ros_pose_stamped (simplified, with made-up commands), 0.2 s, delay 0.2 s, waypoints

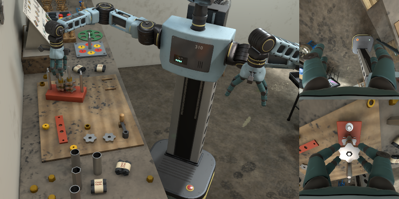R 304 -600 167, 0 0 -100, -93 -36 0, 40, tips 19 -27 130, 19 28 131, -19 29 131, -19 -29 131. L 376 293 364, 0 0 -100, 0 -100 0, 112, tips 19 66 131, 19 -66 131, -19 -66 131, -19 66 131. Base. Camera 1447 324 1051, -75 -29 -59, -40 92 6
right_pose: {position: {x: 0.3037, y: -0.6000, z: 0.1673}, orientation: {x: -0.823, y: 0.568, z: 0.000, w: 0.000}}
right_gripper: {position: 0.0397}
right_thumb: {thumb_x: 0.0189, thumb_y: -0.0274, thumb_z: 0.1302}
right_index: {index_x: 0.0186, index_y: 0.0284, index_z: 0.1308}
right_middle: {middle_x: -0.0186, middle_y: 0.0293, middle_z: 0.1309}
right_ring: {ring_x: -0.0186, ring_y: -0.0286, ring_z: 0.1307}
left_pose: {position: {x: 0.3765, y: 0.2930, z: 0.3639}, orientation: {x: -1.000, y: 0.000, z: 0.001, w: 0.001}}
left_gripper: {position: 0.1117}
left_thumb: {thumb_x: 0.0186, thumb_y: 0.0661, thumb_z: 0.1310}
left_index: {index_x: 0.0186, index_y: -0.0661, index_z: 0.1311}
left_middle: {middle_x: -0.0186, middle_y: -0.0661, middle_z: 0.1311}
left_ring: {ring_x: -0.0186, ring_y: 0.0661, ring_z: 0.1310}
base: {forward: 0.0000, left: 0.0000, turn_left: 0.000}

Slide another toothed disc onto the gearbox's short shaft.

right_pose: {position: {x: 0.3041, y: -0.5992, z: 0.1320}, orientation: {x: -0.823, y: 0.568, z: -0.001, w: 0.001}}
right_gripper: {position: 0.0247}
right_thumb: {thumb_x: 0.0187, thumb_y: -0.0155, thumb_z: 0.1273}
right_index: {index_x: 0.0191, index_y: 0.0080, index_z: 0.1249}
right_middle: {middle_x: -0.0181, middle_y: 0.0084, middle_z: 0.1249}
right_ring: {ring_x: -0.0181, ring_y: -0.0088, ring_z: 0.1248}
left_pose: {position: {x: 0.3765, y: 0.2936, z: 0.3637}, orientation: {x: -1.000, y: 0.000, z: 0.000, w: 0.000}}
base: {forward: -0.0002, left: -0.0002, turn_left: 0.000}
